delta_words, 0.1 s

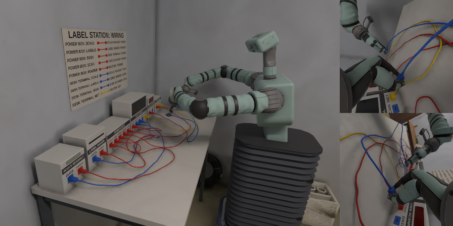R 68 473 1464, -42 90 12, -30 0 -96, 6, tips 14 26 104, 13 52 106, 6 37 56. L 16 473 1290, -41 90 13, -30 0 -96, 6, tips 13 -27 104, 13 -53 105, 6 -37 56. Base. Camera 574, 1 34 94, 100 -4 0

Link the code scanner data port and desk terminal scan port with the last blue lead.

R left 1 near 1 close 6t500505499i501495499m500500500 L left 1 near 1 close 6t500495498i501505499m500500500 B548499500
